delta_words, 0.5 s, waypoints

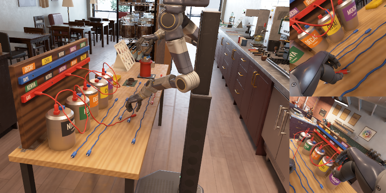R -4 336 1680, -42 88 -24, -84 -48 -27, 26, tips 15 27 124, 21 67 125, 4 67 125, -13 68 122, -28 70 109. L -38 675 1444, -1 99 16, 94 6 -33, 21, tips 15 -29 125, 21 -65 125, 4 -65 125, -12 -65 122, -28 -68 110. Base. Camera 734, 2 37 93, 100 -4 0

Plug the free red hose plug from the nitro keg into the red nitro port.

R right 0 tipaway 0 open 1t500500500i500501500m500500500r500500500l500500500 L left 2 down 5 cw 3 close 5t500494499i500502500m500501500r500501500l500502500 B500500500
